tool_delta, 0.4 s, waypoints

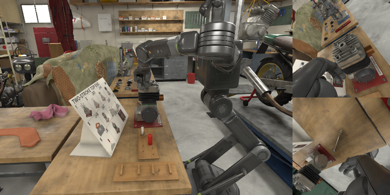R -13 236 1339, 24 0 -97, -2 100 -1, 66, tips 15 6 124, 24 87 125, 6 88 126, -10 40 66, -21 39 59. L -8 249 862, 0 100 0, 23 0 -97, 34, tips 15 -22 125, 23 -71 125, 7 -71 125, -10 -41 66, -22 -40 59. Base. Camera 499, -1 33 94, 100 2 0

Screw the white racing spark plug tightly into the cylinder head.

R500500501500500500501t499499500m500500500r500500499l500500500 L465560591499499428499t500500500i500500500m500500500r500500500l501501501 B500500500
